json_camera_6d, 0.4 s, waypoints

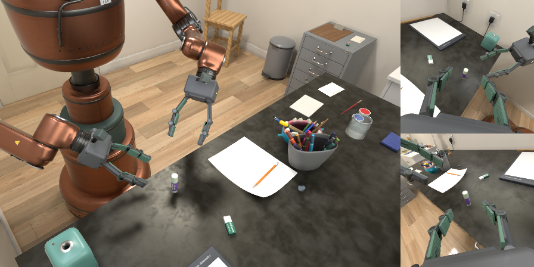R -174 109 879, 79 44 42, 2 67 -74, 84. L -43 5 894, -31 94 -12, -94 -28 22, 84. Camera 786, 7 -74 -67
{"right": {"position": [-0.174, 0.109, 0.879], "rotation": [0.612, -0.596, -0.519, 0.021, 0.669, -0.743], "gripper": 0.084}, "left": {"position": [-0.043, 0.005, 0.894], "rotation": [-0.175, -0.179, -0.968, -0.935, -0.278, 0.220], "gripper": 0.084}}

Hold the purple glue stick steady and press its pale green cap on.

{"right": {"position": [-0.175, 0.108, 0.879], "rotation": [0.614, -0.590, -0.524, 0.019, 0.675, -0.737], "gripper": 0.084}, "left": {"position": [-0.042, 0.003, 0.894], "rotation": [-0.173, -0.179, -0.968, -0.933, -0.284, 0.220], "gripper": 0.084}}
